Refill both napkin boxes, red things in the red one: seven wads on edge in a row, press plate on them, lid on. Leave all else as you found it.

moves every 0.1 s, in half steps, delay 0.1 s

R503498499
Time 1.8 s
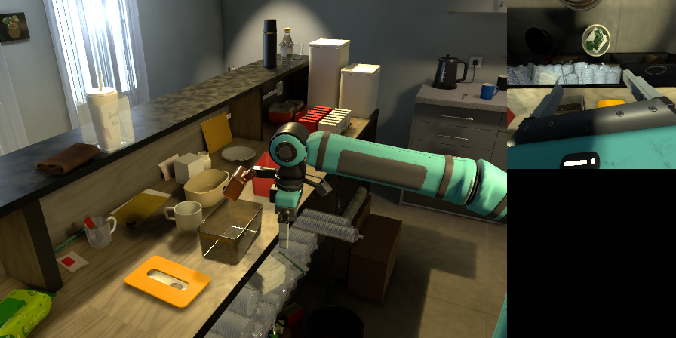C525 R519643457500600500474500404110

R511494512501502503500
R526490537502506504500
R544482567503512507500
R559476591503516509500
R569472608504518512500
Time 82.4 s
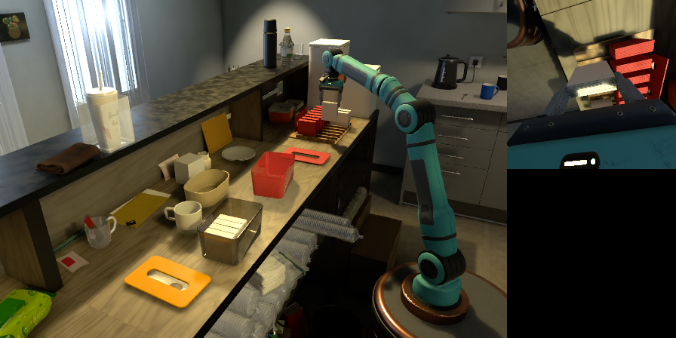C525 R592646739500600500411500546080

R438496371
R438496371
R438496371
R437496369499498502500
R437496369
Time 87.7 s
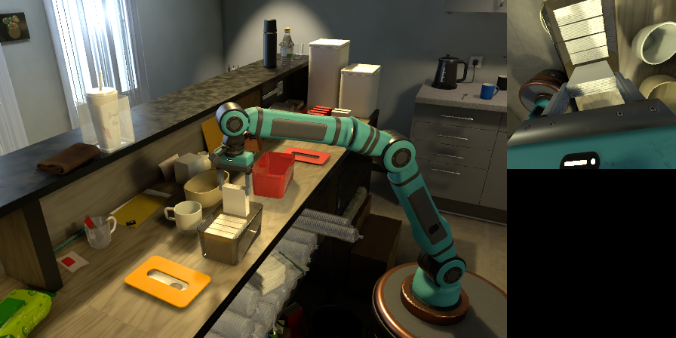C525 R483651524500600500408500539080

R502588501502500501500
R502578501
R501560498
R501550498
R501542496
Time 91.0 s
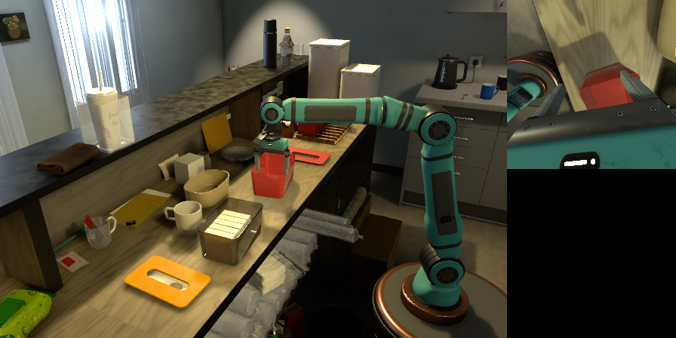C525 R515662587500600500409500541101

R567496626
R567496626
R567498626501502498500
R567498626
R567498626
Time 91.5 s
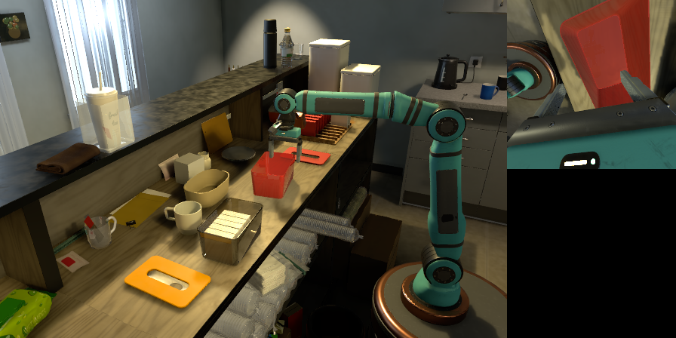C525 R529662614499600499409500542101

R567498626
R567496626
R567496626502502501500
R565498625
R565498627
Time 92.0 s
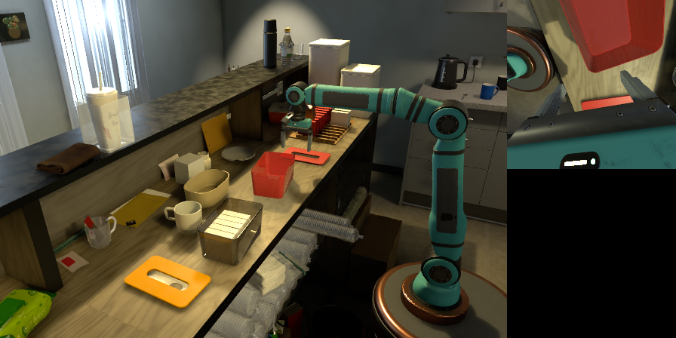C525 R543662641499600499409500542101

R564498626
R565498627
R565496625503502499500
R567496626
R565496625
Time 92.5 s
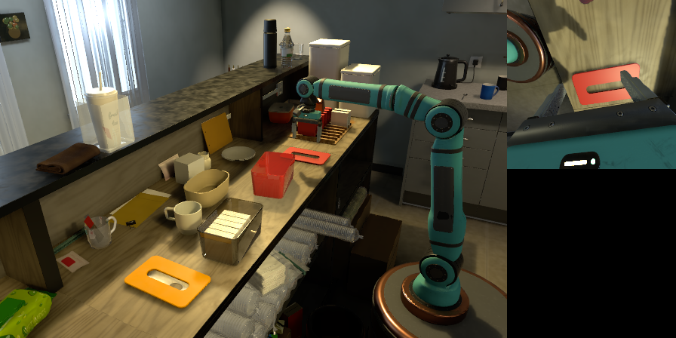C525 R556662668499600499410499543101

R567498626
R565498625501502498500
R565498625
R565498625
R565498625
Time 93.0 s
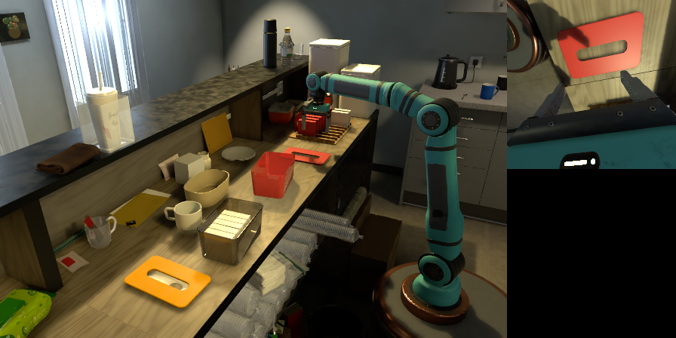C525 R570662695499600500410500544101

R567496626
R565496625
R565496625
R565498625
R566498623500502500500
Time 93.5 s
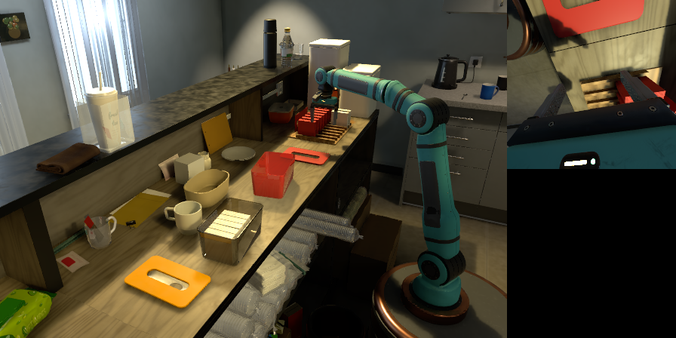C525 R583662722500600500410500544101

R566498623
R566498623
R565498625503502499500
R568498624
R568496624
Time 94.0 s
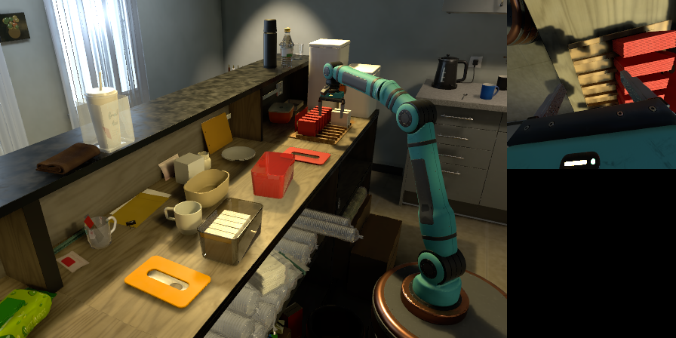C525 R597662749499600499411500545101

R566496623
R566498623
R564498622500502500500
R562498615
R550498593
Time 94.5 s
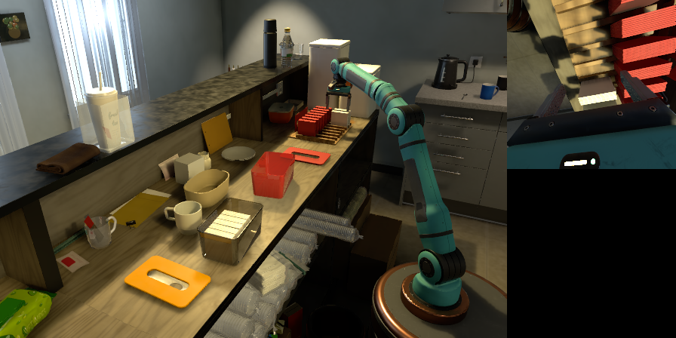C525 R611662776499600500411500546101

R539498568
R521496536
hold
hold
hold
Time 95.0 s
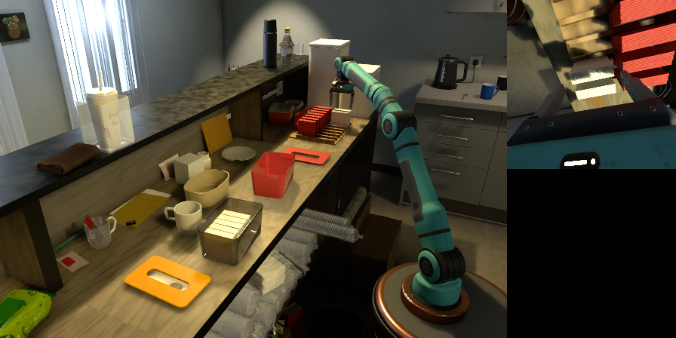C525 R617662787500600500411500546101

hold
hold
R501498496
R500498493
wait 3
R502516497
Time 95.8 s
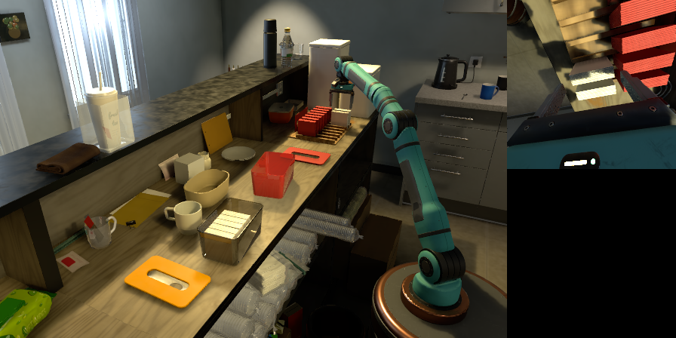C525 R617662787500600500411500546101

R502534497
R502546497
R502544497
R502536497
R502528497
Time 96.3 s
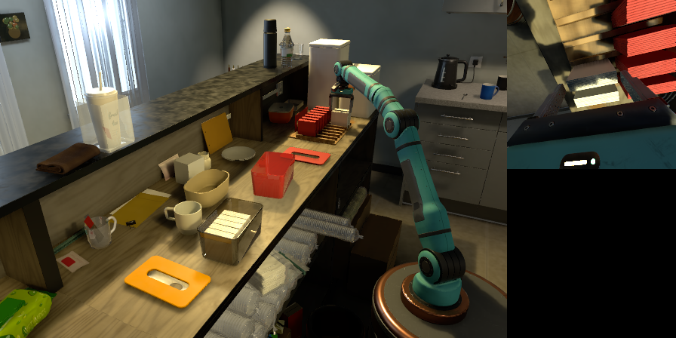C525 R617669787500600500411500546101

R501518498
hold
hold
R502496497500500500483
hold
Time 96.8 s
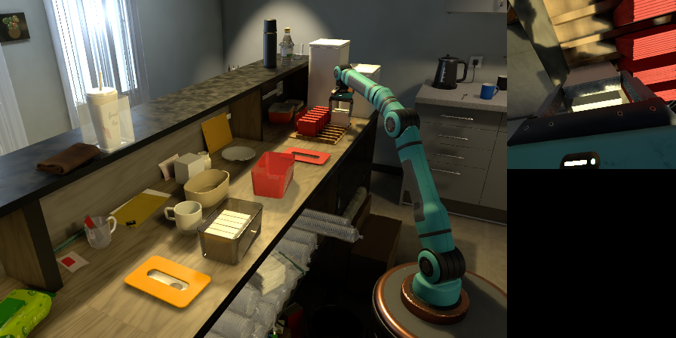C525 R617674787500600500411500546101

hold
hold
hold
hold
R501498498500500500497
R501496498500500500496
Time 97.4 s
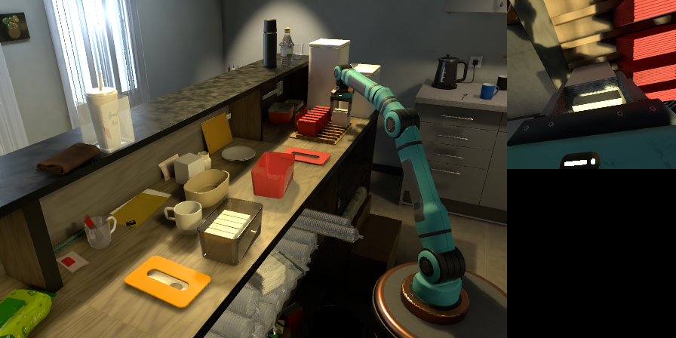C525 R617673787500600500411500546085

R501496498500500500509
R501496498503500499497
R501482498
R502454497
R500428493500500500500
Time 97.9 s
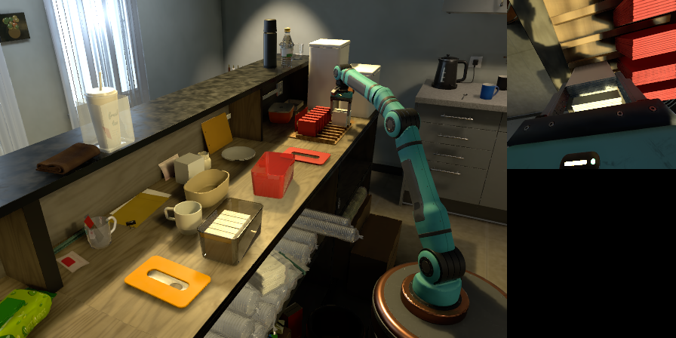C525 R617672787500600500411500546082

R496412485
R484414463
R468422434
R457430407
R447436393
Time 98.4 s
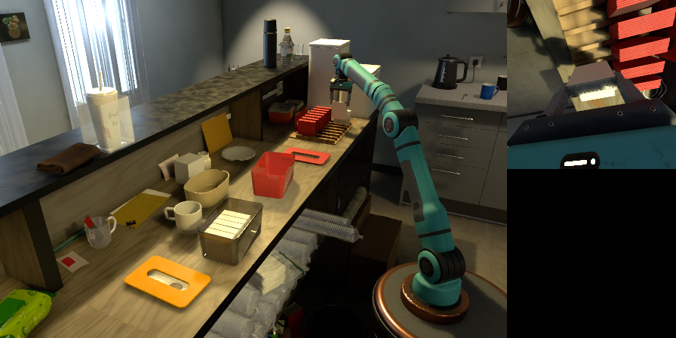C525 R613656780500600500411500546081

R443444386
R441456382
R441468377
R441482374
R441490374
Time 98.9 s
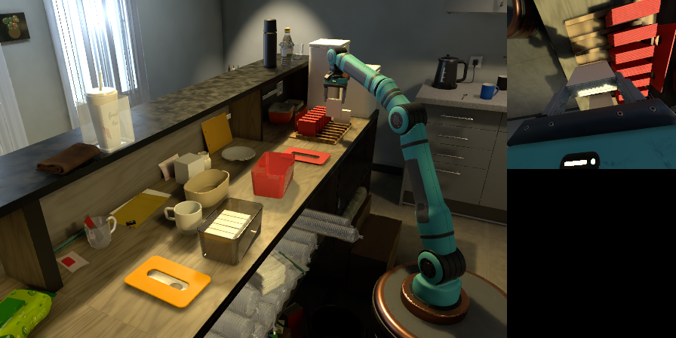C525 R601647756500600500411500546081

R437496372
R438496375499498502500
R439496373
R439496373
R439498373500498500500
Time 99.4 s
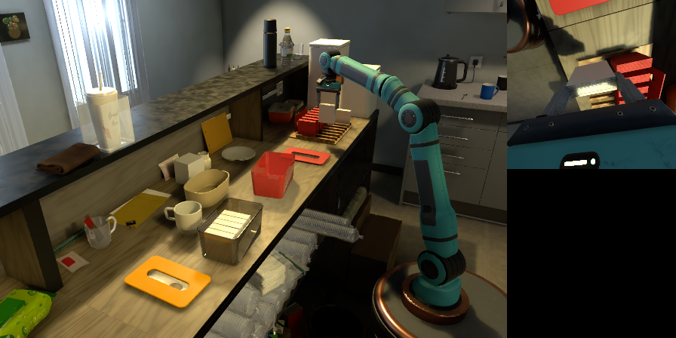C525 R587646730500600500411500546081

R437496372
R439496373
R439496373
R439496373
R439496373499498502500
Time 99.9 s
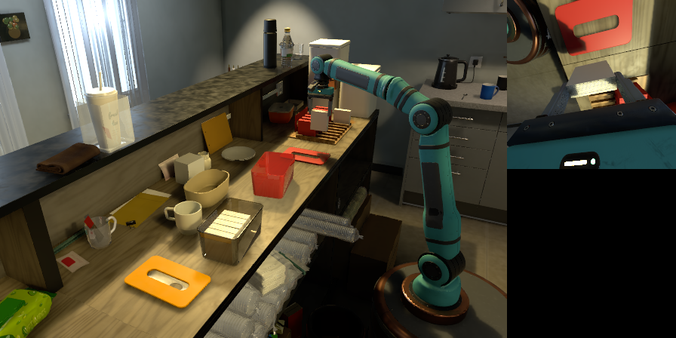C525 R574646703500600500411500545081

R438496375
R439496373
R437498372
R437496372500498500500
R436498374
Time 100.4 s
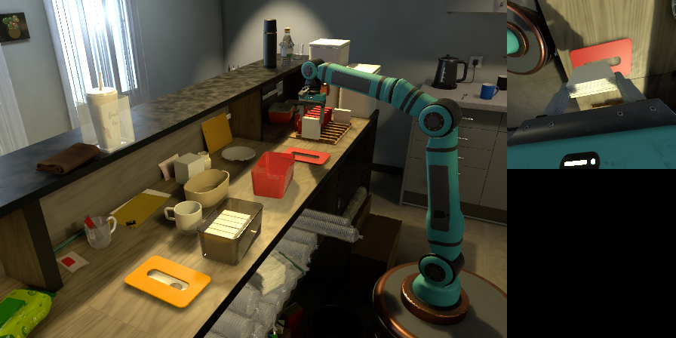C525 R560646676500600500410500544081

R438496375
R439496373499498502500
R439498373
R439498373
R438498375
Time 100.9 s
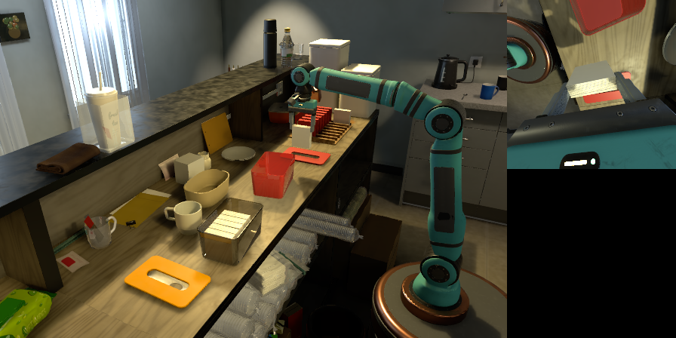C525 R547646650500600501410500543081

R436496374
R436496374499498502500
R437496372
R439496373
R439496373
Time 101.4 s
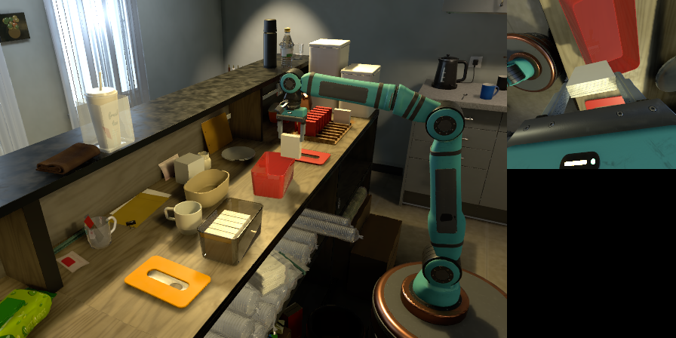C525 R533646624500600501409500542081

R438498375
R436498374498498499500
R436498374
R436498374
R437498377499498502500
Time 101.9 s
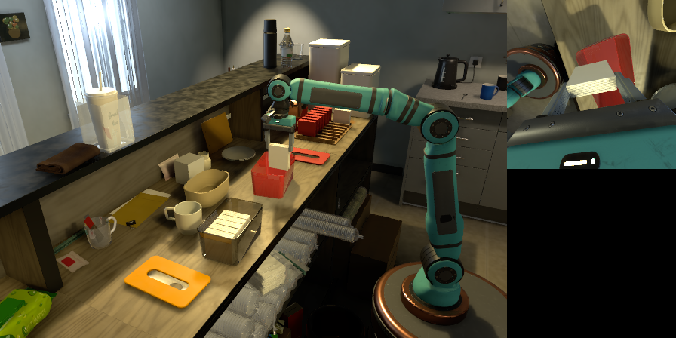C525 R520646597500600501409500541081

R438498375
R438498375
R438498375
R438498375
R439498376
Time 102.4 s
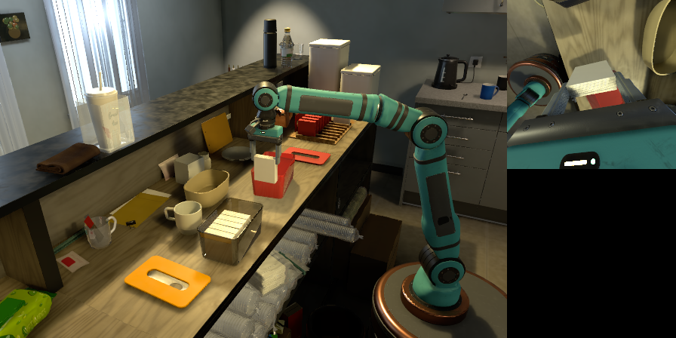C525 R506646570500600501409500541081

R439498376498498499500
R438498378
R438498378
R441498382499498502500
R449498394
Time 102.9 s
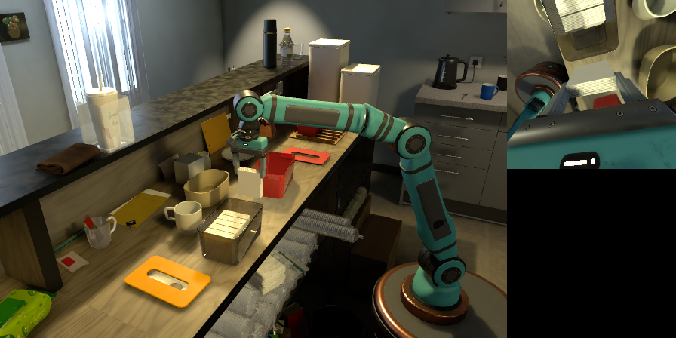C525 R493646544501600501408500540081

R462498418
R476496447
hold
R497496493
hold
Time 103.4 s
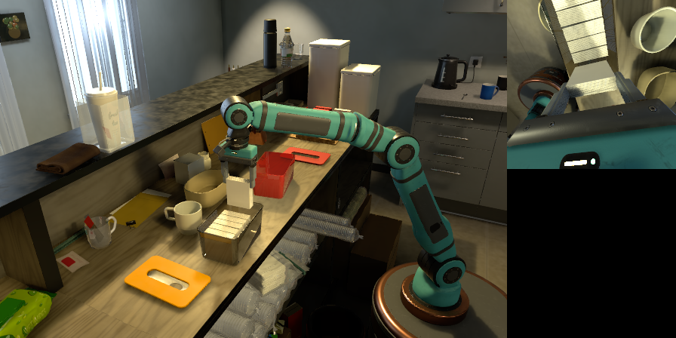C525 R486646530500600501408500539081

hold
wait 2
R504496505
hold
R504496505
hold
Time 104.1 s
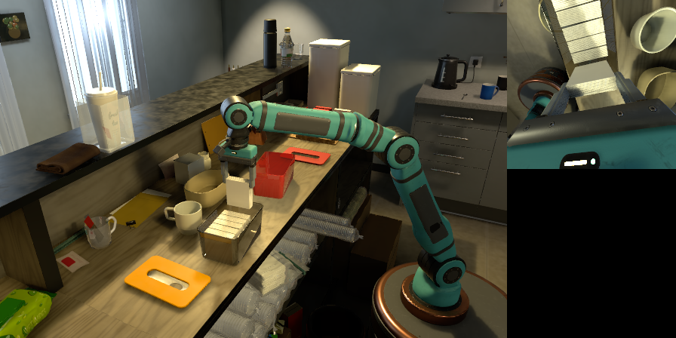C525 R486646530500600500408500539081

hold
R504520505
R503546507
R503576507
R502590504
R503588502
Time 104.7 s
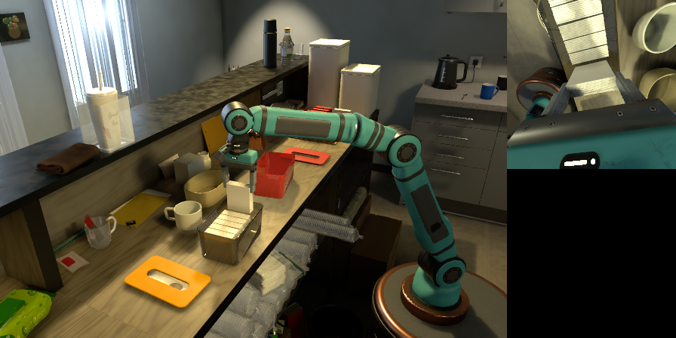C525 R486653531500600500408500539081

R503576499
R503562499
R499552497
R499542497
R501534496
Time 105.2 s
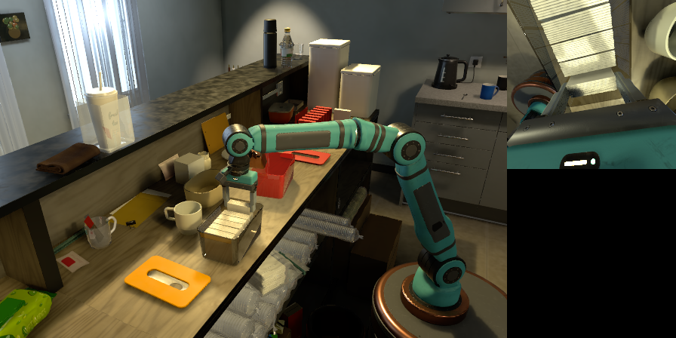C525 R486670531500600500408500539081

hold
R503508499500500500516
hold
hold
hold
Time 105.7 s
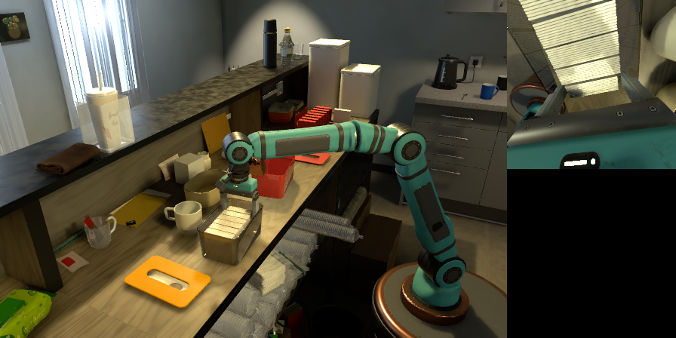C525 R486674530500600500408500539097

hold
hold
R502468501
R502442504
R509424516
R520432535
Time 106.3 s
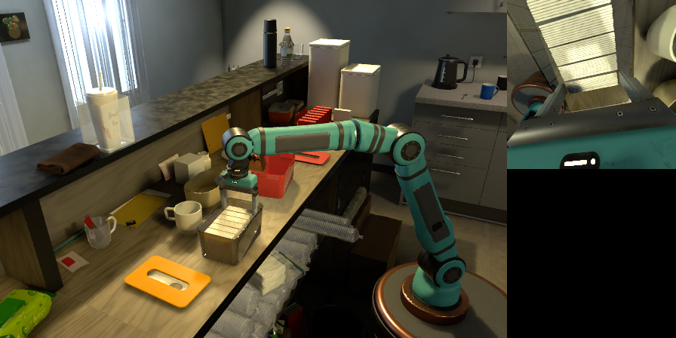C525 R486669530500600500408500539097

R535454565
R550476593500500500505
R562490615
R568496624
R567496628500502500500
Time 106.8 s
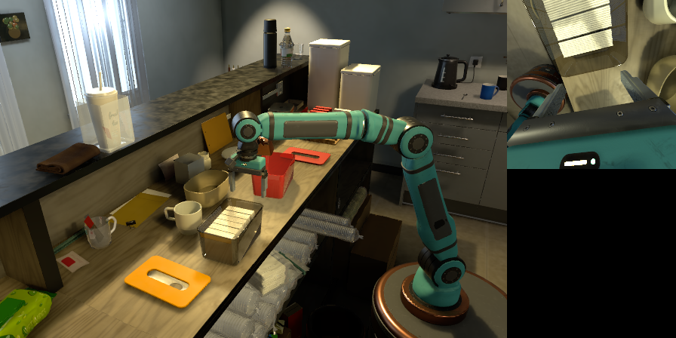C525 R494662546500600500408500539102

R567496628
R567496628
R567498628
R567496628
R567498628
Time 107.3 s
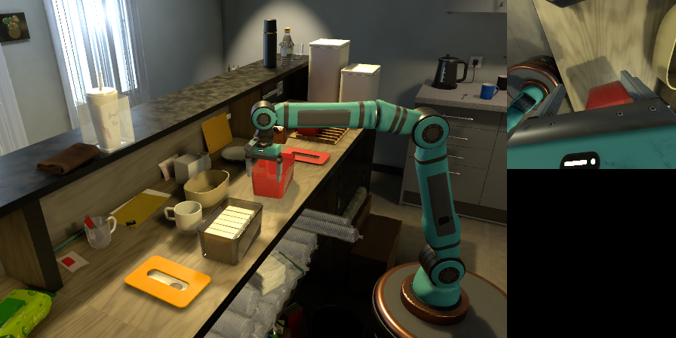C525 R508662573500600500408500540102

R568498627502502501500
R568498627
R568496627
R567496628501502498500
R567498628
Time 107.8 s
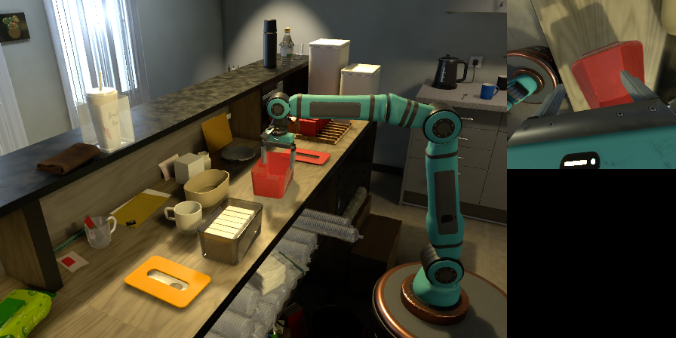C525 R522662600499600500409499541102

R567498628
R568496627
R567496626
R567498626
R565498627502502501500
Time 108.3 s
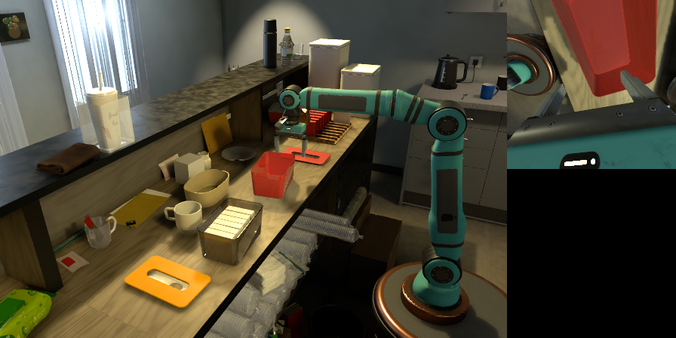C525 R535662628500600499409500542102

R567498628
R567496628
R567496626503502499500
R565498627
R565498627
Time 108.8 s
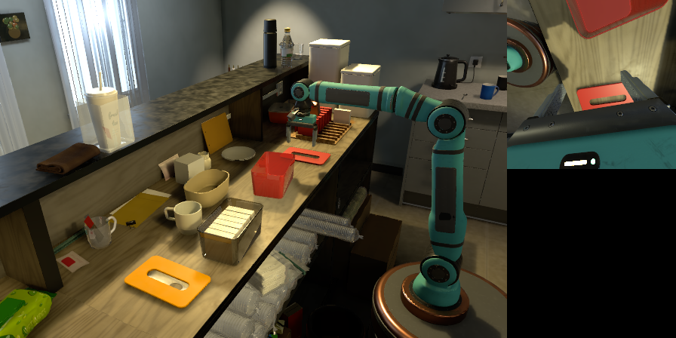C525 R549662655499600499410500543102

R567498628
R567496626
R567496626501502498500
R567498626
R565498627
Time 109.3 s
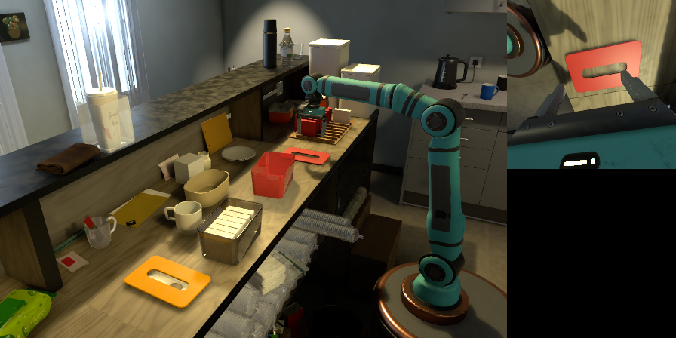C525 R563662682500600499410500543102

R567498626
R565496627
R567496626
R567498626502502501500
R567498626
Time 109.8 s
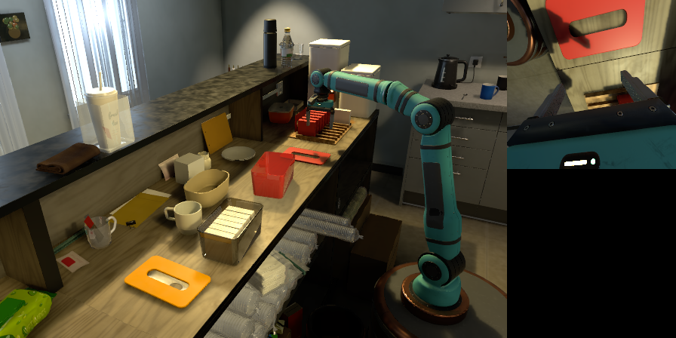C525 R577662709500600499410500544102

R567498626
R567496626501502498500
R567496626
R568498624
R568498624
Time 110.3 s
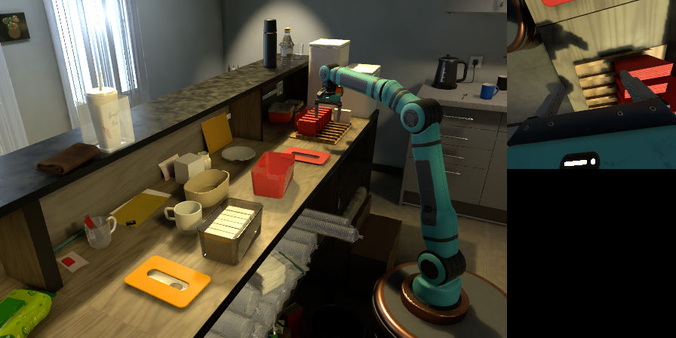C525 R591662736500600499411500545102

R568498624
R567498626
R567498626502502501500
R568498624
R568496624
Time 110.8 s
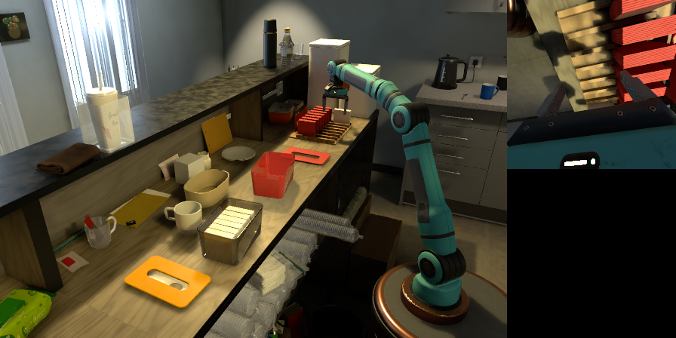C525 R605662764499600500411500545102

R568496624501502498500
R564498622
R563498616
R551498596
R539498570
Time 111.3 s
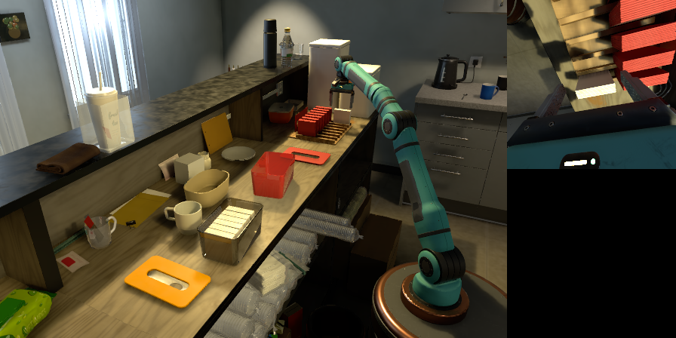C525 R618662790500600500411500546102

R521498536
R510496514
hold
hold
hold
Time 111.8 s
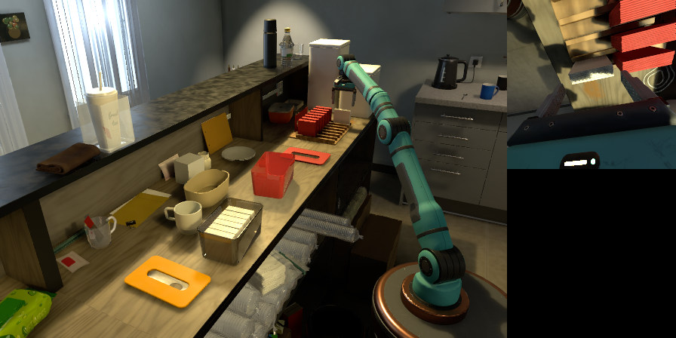C525 R622662797500600500411500546102

hold
hold
R502498494
R501496491
R501496491
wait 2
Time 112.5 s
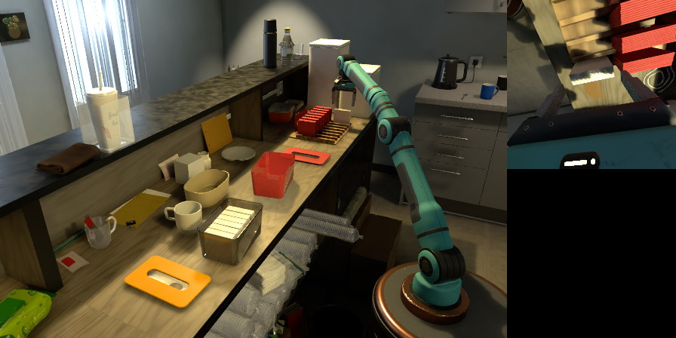C525 R622662796500600500411500546102

R502518497
R502536497
R502548497
R504546498
R504538498
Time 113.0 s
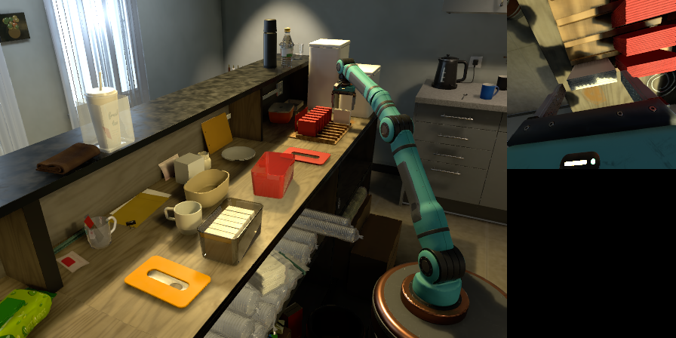C525 R622668796500600500411500546102

R502530497
R502518497
hold
hold
R501496498500500500483
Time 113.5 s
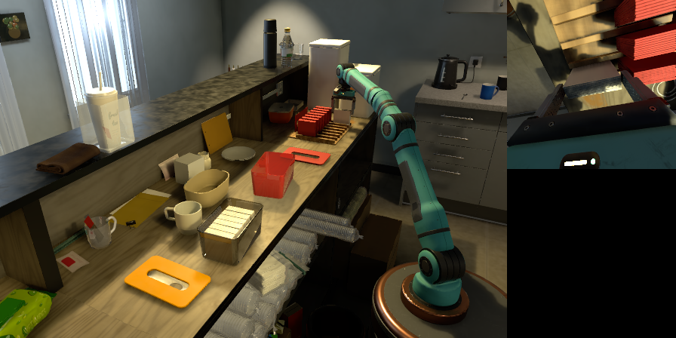C525 R622674796500600500411500546102

hold
hold
hold
hold
R502498497
hold
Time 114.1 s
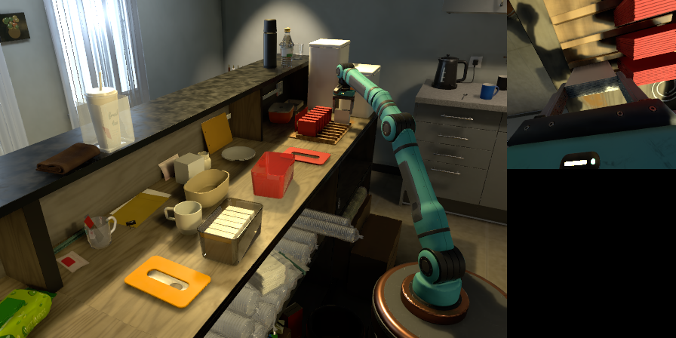C525 R622673796500600500411500546085

hold
R502498497500500500497
R502498497500500500509
hold
R501496498500500500497
R501496498500500500509
hold
R502496497500500500497
R502496497500500500509
R502492497500500500509
R502468497
